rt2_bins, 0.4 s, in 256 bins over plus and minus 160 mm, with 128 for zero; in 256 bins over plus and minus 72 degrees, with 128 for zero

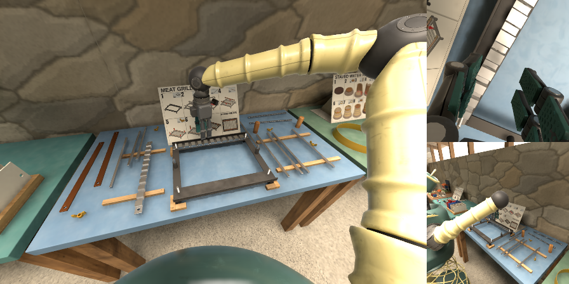R 668 34 130, 0 0 -100, -91 -40 0, 49. Base. Head -1 41. Camera 134 -2 522, 76 -1 -65, -2 -100 0

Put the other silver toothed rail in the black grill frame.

0 96 194 131 128 128 172 143 128 128 128 128 128
